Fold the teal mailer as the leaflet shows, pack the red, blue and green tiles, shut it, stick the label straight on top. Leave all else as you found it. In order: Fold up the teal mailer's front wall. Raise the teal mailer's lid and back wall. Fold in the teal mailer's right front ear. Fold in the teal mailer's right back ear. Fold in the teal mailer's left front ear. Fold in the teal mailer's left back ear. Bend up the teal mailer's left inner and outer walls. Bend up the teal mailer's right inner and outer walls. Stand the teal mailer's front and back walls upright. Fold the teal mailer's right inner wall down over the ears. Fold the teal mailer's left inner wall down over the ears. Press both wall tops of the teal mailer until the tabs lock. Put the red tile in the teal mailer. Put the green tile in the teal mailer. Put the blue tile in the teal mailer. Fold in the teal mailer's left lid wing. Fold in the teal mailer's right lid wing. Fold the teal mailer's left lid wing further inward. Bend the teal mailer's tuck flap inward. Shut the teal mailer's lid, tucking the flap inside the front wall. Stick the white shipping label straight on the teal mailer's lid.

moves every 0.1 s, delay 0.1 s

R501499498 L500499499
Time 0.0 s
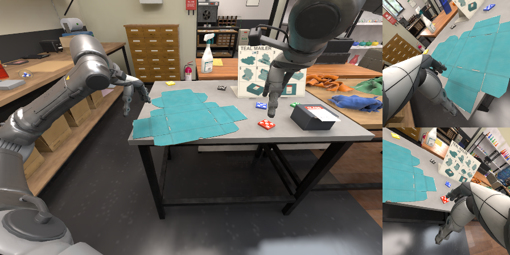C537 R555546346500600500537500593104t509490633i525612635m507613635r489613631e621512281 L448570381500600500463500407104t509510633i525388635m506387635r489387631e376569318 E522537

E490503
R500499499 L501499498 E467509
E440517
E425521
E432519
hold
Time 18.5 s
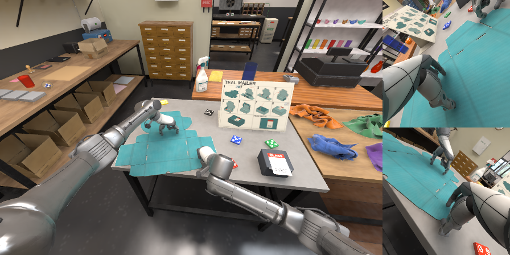C542 R514660364493597522469477592022t515522623i518574624m507547581r489543572e597629281 L467659416499600509403501477052t511496634i516403635m506453580r489457572e423595326 E503542

R497490499511500504500t502512497 Li500499501
R496489499512500504500t503513497 Lt501493501
R495489500512500504500t503514497
R494488501511500504500e497507486 Lt500495500i500501500
R493489502510500504500t503514497e496506489 Lt501488500i501511500m500500498r500499498
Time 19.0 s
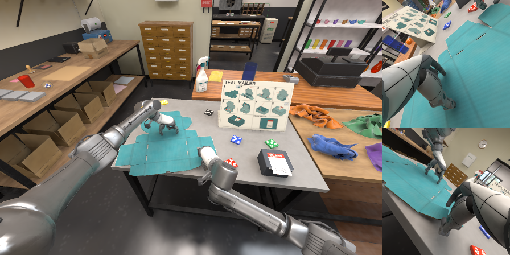C542 R513656364488592538471460587021t515524623i518574624m507547581r489543572e597633273 L467659416499600510403501477052t511496634i516403636m506453580r489457572e423595326 E503542

R493490503507501503500t502510498 Lt501477499i502522499m500500496r501500497
R492492503504501502500 Lt501470498i502529498
R491493504502500501500 Lt501474499i502523499m500500497r500500497
R492495504t501507500 L498515497t500484499i501509499m500500497r500500497
R494497504 Lt500491500i500496500m500500497r500500497
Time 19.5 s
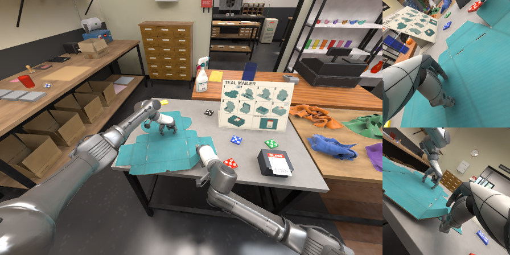C542 R511650364484587547473450582014t517531620i518574624m507547581r489543572e596635270 L467659416499600510403502477037t512490634i517421635m506453576r489457568e423595326 E503542

Rt501505501 Lt500495500i500492501m500500497r500500497
Rt501503502 Lt499498500i500490501m500500497r500499497
Rt500500501 Lt499500500i500488501m501500497
Rt500499501 Lt499501500i499487501m500500499r500498499
R501501500i500499500 Lm500500501r500499500
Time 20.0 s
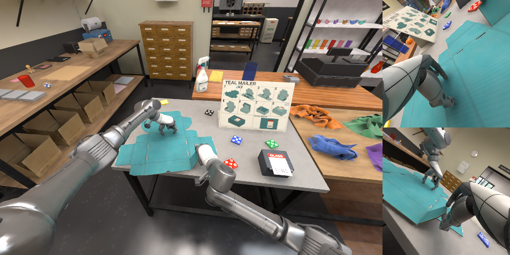C542 R510649365484587547473450582011t517534622i518574624m507547581r489543572e595635271 L467659416499600510403502477037t512489634i517420635m507452571r489456564e423595326 E503542

R505503497498497499500t499495500i499502500 Lt499503501i499485501m500500503r500500502
R510505495497493499500t499494500 Lt499505500i500483500m500500506r500501505
R512510496496489499500t499493500 Lt499507500i500483500m500500507r500502507
R513514499496487498500t499495500i500501500 Li500487500m500500506r500501506
R512517501496486498500t500498500 Lt499506500i500489500
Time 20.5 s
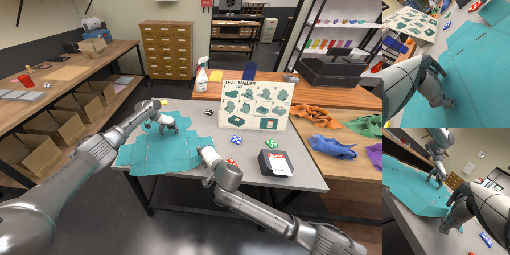C542 R513653363481589542463454580019t516527623i517576624m507547581r489543572e602632271 L467659416499600510403502477045t512492633i516409635m507453578r489457569e423595326 E503542

R511517503496487498500 Lt499507500i501489499
R508518504496489498500 Li501493499
R503516505496492498500 Lt499506501
R495510506497495499500 Lt499506501
R490504506 Lt499507500i500500501
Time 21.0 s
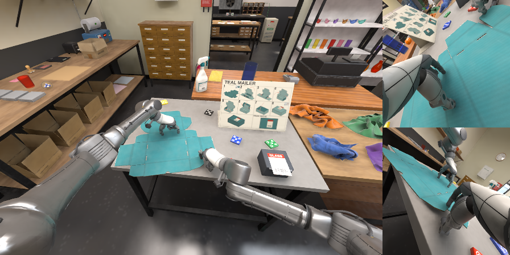C542 R517661363477592533447460575020t515525623i517576624m507547581r489543572e612622276 L468660416498600509403501477053t511495634i516398635m507453580r489457572e423595325 E503542

R487502506 Li500503501
R485502505500501500500e488504507 Li500504500
R482501503500503500500e484509504 Lt500496500i500510501m500500499r500500499
R479501500500506500500e478515499 Lt501482500i501521501m500500496r500500497
R476501497501508500500e472520495 Lt501475499i501528500
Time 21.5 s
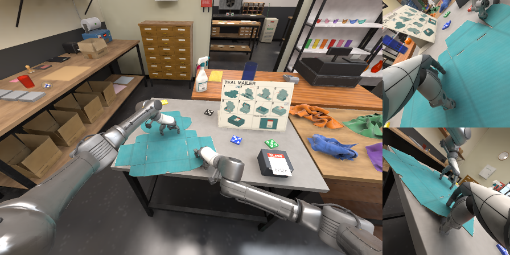C542 R512661366477592531446461575019t516526622i517576624m507547581r489543572e608622281 L468660416498600510403500477054t511496634i516398635m507453580r489457571e423595326 E503542

R475500495501510500500 Lt500482499i501521500m500500497r500500497
R475500495500510500500 Lt500490500i501511500m500500497r500500497
R476500496500509500500 Lt499495500i501501500m500500497r500500497
R478500497500508500500 Lt499499500i501497500m500500497r500500497
R479497497500507500500 Lt499500500i501495500m500500497r500499497
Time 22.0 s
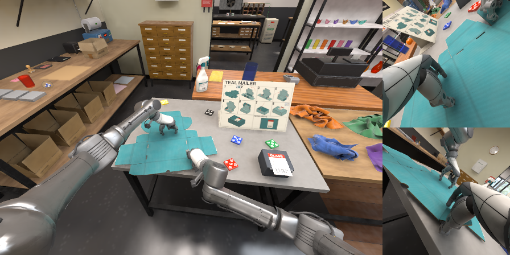C542 R499661363482592535459461583020t515525622i517576624m507547581r489543572e594632279 L467659416499600510403502477041t512490634i516413636m507453574r489456566e423595326 E503542

R480486500498504498500 Lt499501500i500493500
R482472503496501497500 Lt499502500i500492500m500500499r500499500
R485458509496500498500e489484533 Lt499503500i500491500m500500502r500500502
R489451514t500502499e491481535 Lm500500503r500500503
R489449520e489479536 Lt499504500m500500504
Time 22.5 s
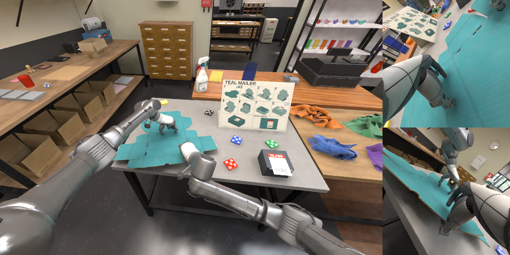C542 R491648365486594532463466586022t515524623i517576624m507547581r489543572e583631285 L467659416500600510403502477042t512491633i516413635m507453573r489456565e423595326 E503542

R488450524t501503499e486477536 Li500490500m500500503r500500502
R488453529e484474536 Lm500500503r500501502
R488457533t501503499e483472535 Lr500501502
R488464535e483473531
R490473530t501504499e486478524 Lt499503501i501494500m500500501r500500501
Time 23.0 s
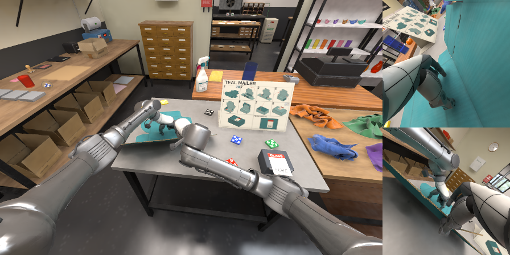C542 R485624379487594531462466586021t515525622i517576624m507547581r489543572e576619303 L468659416500600510403502477046t512492633i515408636m507453577r489456568e423595325 E503542

R496494507e496495506 Lr500500501
R501516483e505513487
R504531469e510525474 Lm500500501r500500501
R505538466e511527469
R504542469t500501501e510526469
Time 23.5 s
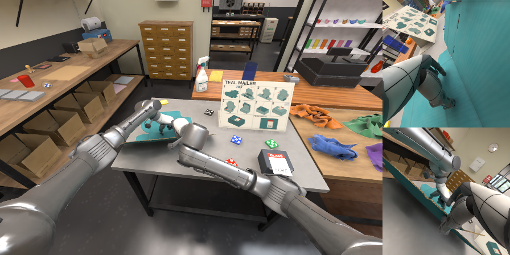C542 R484628375486594531463466586018t516527621i517576624m507547581r489543572e575619304 L468659416499600510403501477047t512492634i516406636m507453578r489456570e423595325 E503542

R503541473t500500501e509522471 L497512497
R502535477 L497500497
R502526478t500499500 L496485497
R502513477t500499500 L494472498500498498500
R503502475 L490464497499495499500t500502500i500499500m500500501r500500501
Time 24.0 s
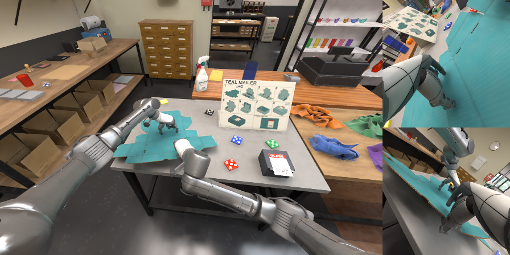C542 R486645360487594531463466586018t516527622i517576624m507547581r489543572e579629287 L467656414500600509403502477051t511495634i516403636m507453579r489456570e421595323 E503542

R502492481t500499500 L481468495497488499500
R501485492 L472475495495482499500i500499500m500500501r500500501
R498477503e497491515 L467481495495479499500
R497472508e495488520 L469484496495480499500
R498479506e496491515 L481489497497488499500
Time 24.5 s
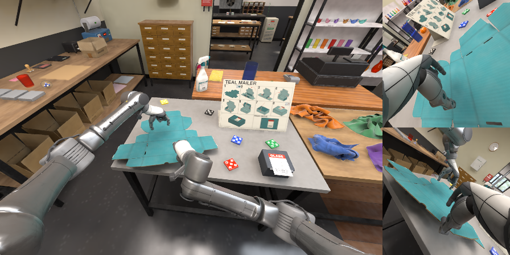C542 R487640356486594531463466586019t516526622i517576624m507547581r489543572e580631286 L456643413500600503411501455053t511496634i516402636m507453580r489456571e407594319 E503542

L494495498499496500500
hold
hold
L501499498500500500500
hold
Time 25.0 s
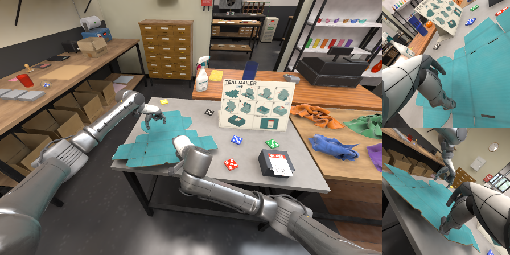C542 R486634357487594531463466586019t516526622i517576624m507547581r489543572e579628290 L451640412500600500416500445053t511496634i516402636m507453580r489456571e403594317 E503542

hold
R500499498
L502499499
hold
R501500499
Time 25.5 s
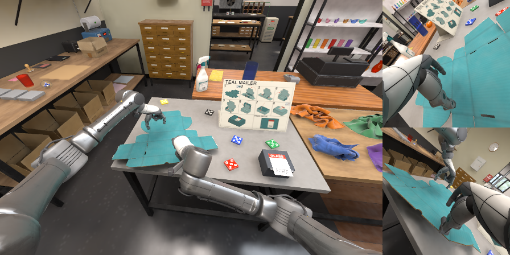C542 R486634357487594531462466586019t516526622i517576624m507547581r489543572e579628290 L451640412500600500416500445053t511496634i516402636m507453580r489456571e403594317 E503542

hold
R500502502502494497500t499496500i499503500 L492498498499494500500t500498500i500503500
R498507508505484492500t499493500i499506500 L478496497498483501500t501495498i500506497
R496511513508477488500t498490503i499509503 L465495497498473502500t502492495i500509494
R496513514508474487500t498490506i500511506 L460494497498469502500t503490492i500510491
R496513514508473487500t497488509i500508508e522466528 L459494497498468502500t503490490i500510491
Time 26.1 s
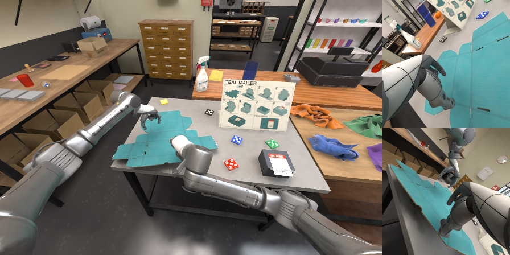C542 R485637361490593535444466575029t515520623i516582625m507547581r489543572e583623295 L443639411499600498430498428044t512491632i516409633m507453580r489456571e398595313 E503542

R497512514508473487500t497489508i500510508 L459493496498468502500t502490493i500510494
R497512514508473487500t498491505i500507505 L461494498498468502500t502491496i501510497
R497513514508473487500t499494502 L464495502497468502500t501493498i500505499
R497513514508473487500t499497501 L471498505497469498500i501503500
R497513514508473486500t500501500 L479499508498470492500t500497500i500502500
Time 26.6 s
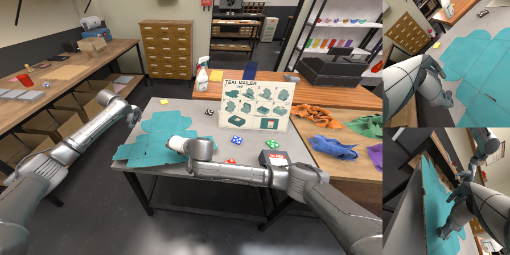C542 R482645369494589545409476535051t511504634i516596635m507547581r489543572e591606309 L422637411500600493481493402022t515476622i517424624m507453580r489456571e391598306 E503542

R497515513507475488500 L487502508500472487500t498506503i500503499
R498519511505480490500 L491502509501473484500t500494499i502513496m500500498r500500498
R500524506503487494500 L494503509501474482500t500498499i500501500m500500501r500500501
R501526502502494497500 L495503510501474481500t501491497i500504499m500501500r499500500
R502526499 L497504511501474482500t500500501i499494502m500500501r500500501
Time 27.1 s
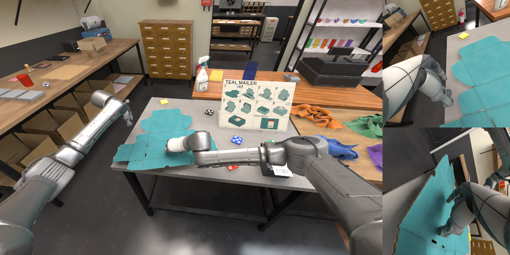C542 R480654375492585552400493496050t511505634i516596635m507547581r489543572e588589320 L415638416527596497529489405014t516472622i518432621m507453579r489456570e395602306 E503542

R501521499 L498504512501474482500t500501501
R501515498 L499505513501474482500
L499507514501474482500t500501500
Rt500503501 L500507515502473482500
L500507514501473482500
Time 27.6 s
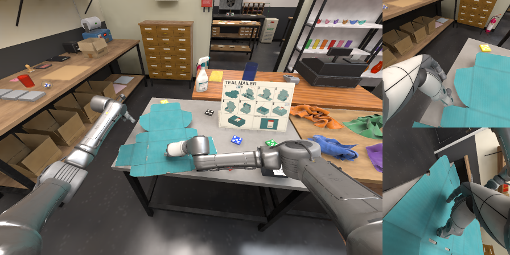C542 R480661377494584555400497493053t511503633i516596635m507547581r489543572e585593321 L414640424555582519563474427016t516472622i518427623m507453580r489456571e403608308 E503542

Rt501504501i501501501 L500506513501474482500
Rt501505501 L501505514501474482500
L501505511501479486500
Rt501505501 L501502505501489493500
Rt501505501
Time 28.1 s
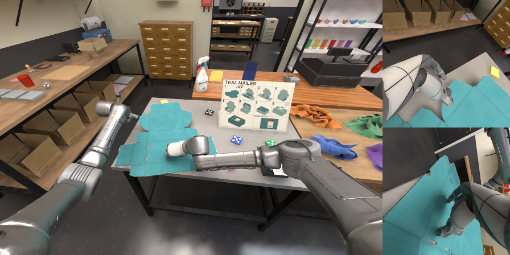C542 R480660376493584555400497493052t511503634i516596636m507547581r489543572e585592320 L414642432563562547578452459017t516472622i518427623m507453580r489456571e413611310 E503542

Rt500506500i501497500m500500499r500500499
Rt500511500i501491500m500500497r500500497
Rt501517500i502485500m500500496
Rt501518500r500500497 L502500501
Rt501514500i502491500m500500497r500500497
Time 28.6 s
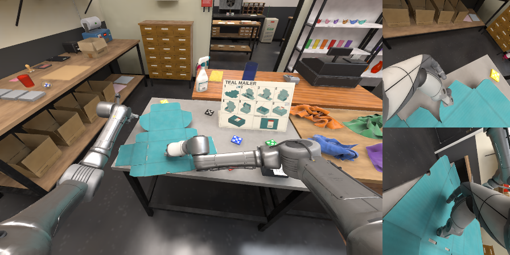C542 R480660377494584555400497493052t511503633i515595635m507547579r489544570e585592320 L414643433563561549578451461017t516472622i518427623m507453580r489456571e414612310 E503542

Rt500510500i501496500m500500497r500500497
Rt500508500i501499500m500500497r500500497 L501499501
Rt500506501i501501501m500500497r500501497
Rt500505501i501502501
Ri501503500m500500499r500501500 L501502500
